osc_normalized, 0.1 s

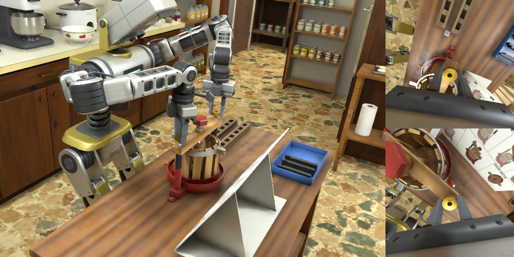R 395 -143 224, 0 0 -100, 80 -60 0, 33. L 404 107 224, 0 0 -100, 99 15 0, 31. Base. Camera 891 -1066 764, -40 81 -44, 88 47 7

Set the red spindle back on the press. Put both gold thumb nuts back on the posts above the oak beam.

[-0.001, 0.000, -0.019, 0.000, 0.000, 0.000, 0.59, -0.001, 0.000, -0.019, 0.000, 0.000, 0.000, 0.98, 0.000, 0.000, 0.000]
